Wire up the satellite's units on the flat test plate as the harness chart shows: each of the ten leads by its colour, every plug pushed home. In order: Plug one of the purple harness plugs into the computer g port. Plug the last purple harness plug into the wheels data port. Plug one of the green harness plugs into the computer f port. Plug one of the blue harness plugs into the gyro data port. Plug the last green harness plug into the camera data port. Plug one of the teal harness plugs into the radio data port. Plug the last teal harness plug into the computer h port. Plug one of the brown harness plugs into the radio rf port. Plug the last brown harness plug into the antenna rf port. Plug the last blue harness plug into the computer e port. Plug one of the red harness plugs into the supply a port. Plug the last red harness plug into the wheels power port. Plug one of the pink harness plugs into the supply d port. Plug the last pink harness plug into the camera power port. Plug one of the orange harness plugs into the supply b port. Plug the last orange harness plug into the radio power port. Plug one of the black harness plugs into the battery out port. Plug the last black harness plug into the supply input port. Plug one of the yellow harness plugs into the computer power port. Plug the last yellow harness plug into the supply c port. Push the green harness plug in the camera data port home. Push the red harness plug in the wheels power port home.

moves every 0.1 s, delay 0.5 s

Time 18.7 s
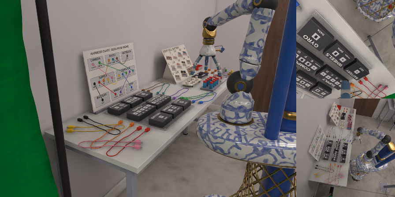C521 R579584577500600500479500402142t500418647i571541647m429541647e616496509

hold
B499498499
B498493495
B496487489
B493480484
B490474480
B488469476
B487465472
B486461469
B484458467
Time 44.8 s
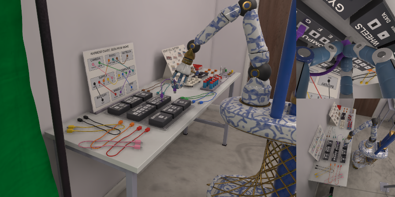C521 R542611589464593501479493403006t500488646i504502642m487509646e624499575

R499507491505498502500t499513493i499500500m513485490
R499508490505498502500t499514493
R500511493504499501500t499513493i499500500
R499506494504499502500t499515492i498499499m515484489e490514441
R499504497504499502500t499514492i499500500m513485490e492517441
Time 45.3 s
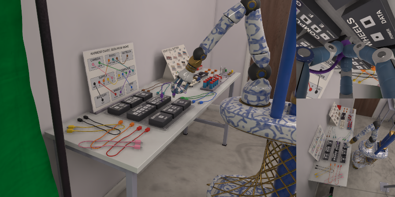C521 R541614580454588515485509402006t500488646i504502642m487509646e622498563

R499504496504499502500t499514492m514485490e493519450
R499507498504500502500t499514492i500500501e492519460
R499509498504499502500t499514492
R499512499t499514492
R499513500t499514492
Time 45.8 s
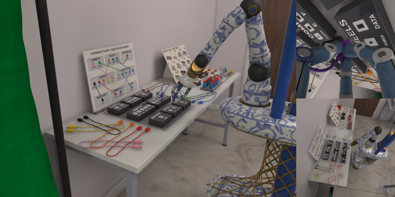C521 R541620576451585520488516402006t500487646i505502642m487509646e616502542

R500509500
hold
hold
hold
R502501499501500498500
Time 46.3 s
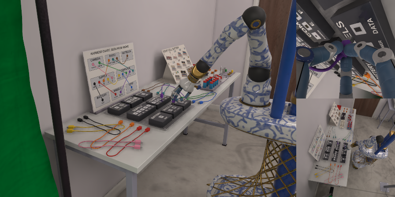C521 R540624574448582524489521403007t500487646i505503643m487509646e611512521

R504502498501500496500
R503502499501499497500
R501502500
R500502499
R500503500
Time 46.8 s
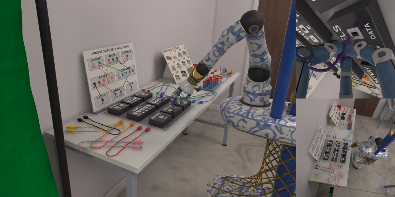C521 R540626574448582524489522403007t500487646i505503643m487509646e609515518

R500503501t499515492i500499500
R500503500
hold
R500501500
Rt499516491i498498499m515483488
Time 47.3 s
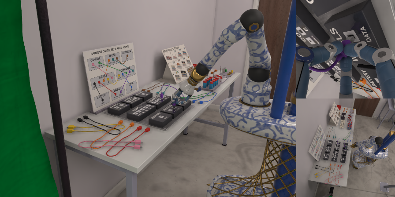C521 R541627574451584525491523403007t500487646i505503643m487509646e609514519

Rt499518490i496497497m517482486
R500501500t499521486i490494493m522480481
R500503500t499525484i486491490m526478478
R500506500t499525483i486491490m526477477
R500507500t499524484
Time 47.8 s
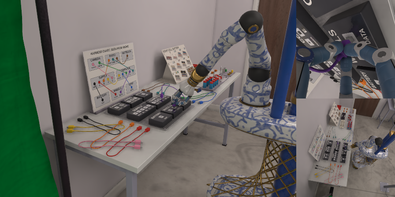C521 R541628574451584525491523403007t500488646i506503644m487509646e608515518

R500507500t499524484
R499508500t499524485m526478478
R499509500t499524485
R498509501t500522486i481490483m528483479
hold
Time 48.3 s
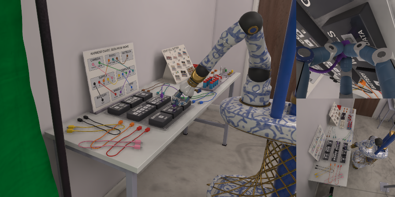C521 R541629574451584525491523403006t500488646i505502643m487509646e607517517

hold
hold
R500503500t500512494i490494493m515490491
R500501499t500499500i500500501m500499500
Rt500499500i501501500m499500500
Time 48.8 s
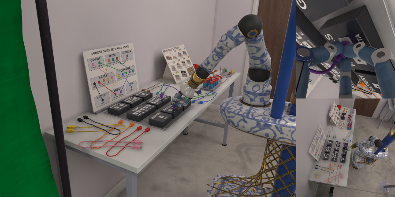C521 R542631573451583525490523403005t500488645i504501642m486508646e606519514

R500500500t500499500i502501501m499500500
Rt500499499i503502500m499500499
R500499500t500498500i504502501m498501500
R500498500t500492500i511506502m493503500
R500496500t500492501i512507504m493503501
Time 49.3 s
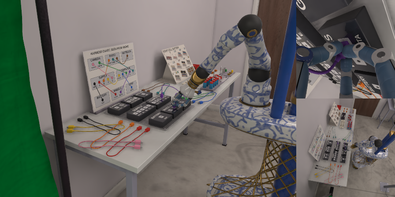C521 R542631573451584525490523403007t500486646i503501642m486509646e606519515

R500494500i511507503m496501500
R500491500
R500487501i504503501m501499500
R501486501500501499500
R503490500499501497500
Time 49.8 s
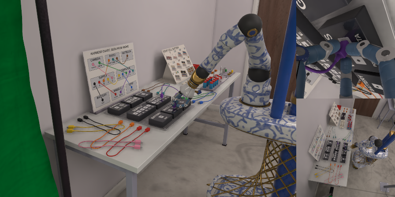C521 R542631573451584525491523403020t500480646i511506643m481512646e607518515

R502490499498500497500
R501493500498500497500
R501493499498500496500
R500484499498500496500
R502474500497500495500
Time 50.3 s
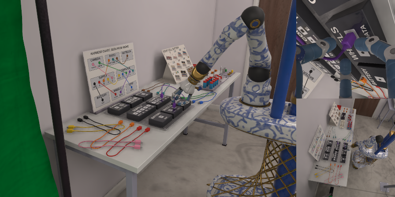C521 R542625573452584525490523403031t500476647i520512646m480512646e611511523

R506474497495500492500
R506474495494500490500
R506470495493499488500
R506470494493499488500
R505474495494499489500
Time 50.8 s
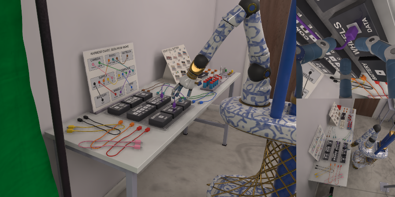C521 R543618573458588522491521403031t500476647i520512646m480512646e617500552

R505480501494501493500
R506486511495505498500
R510493523494510503500
R513498532492515505500
R515500536490518506500
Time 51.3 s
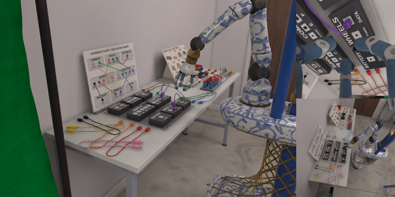C521 R546603571475596514495513401031t500476647i520512646m480512646e628496561

R515500537489521507500
R516500536487523507500
R515500535486523506500
R514500533486522505500
R513500531486522505500
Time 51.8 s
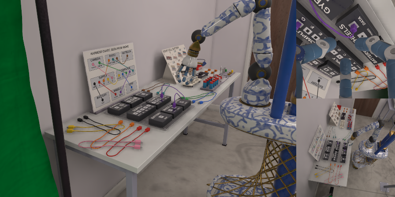C521 R552598581475597505478500403031t500476647i520512646m480512646e634495562

R513501530485522505500
R513502530484522504500
R513503530483522503500
R513505529483521503500
R512507528483521503500
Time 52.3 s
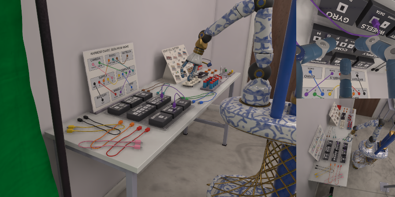C521 R559598600464593494441473424031t500476647i520512646m480512646e638495564

R512509528482521502500
R512512527482520501500
R511516527482519501500
R511521525481519501500
R510525523480519500500
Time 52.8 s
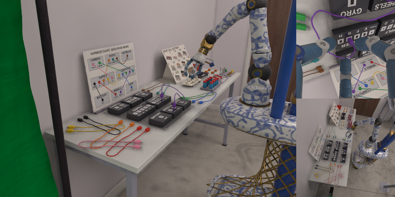C521 R566599615453587483421450465031t500476647i520512646m480512646e633496571

R509530521480518500500
R507534517480517500500
R506537512481516499500
R504538508483514498500
R501534504488510499500
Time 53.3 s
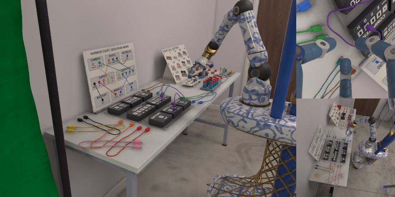C521 R571606628444579474417445510031t500476647i520512646m480512646e624502587

R498527500493506500500
R498517498497503500500
R499508499
hold
hold
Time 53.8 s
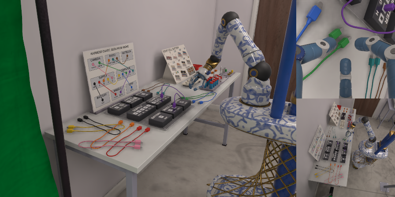C521 R574627636436568465427460555031t500476647i520512646m480512646e615517608

hold
R492505496
R484510492500501500500
R482514491
R486515493500501500500
R491514495
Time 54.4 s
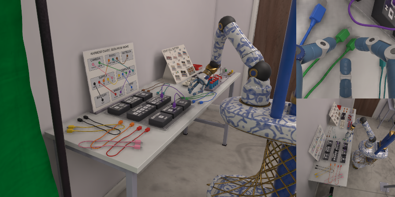C521 R573633636435567464429463560031t500476647i520512646m480512646e613523614

R496511498
R499506499
R499502500
hold
Rm499500501
